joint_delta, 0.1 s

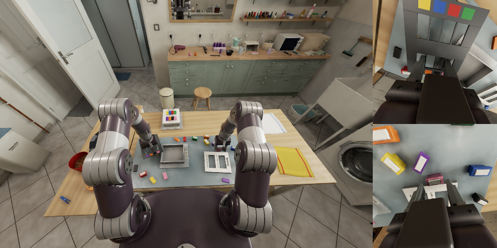R joints 10 48 23 89 0 20 -8, 462 -256 67, 0 0 -100, -3 -100 0, 56. L joints 4 37 26 97 -2 20 20, 439 217 111, 0 1 -100, 37 -93 -1, 49. Torso joints 784. Base. Camera 20 -2 856, 65 -2 -76, -3 -100 0

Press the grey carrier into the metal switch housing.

R501508502494500495500500 L436495501500514505756489 B500500500
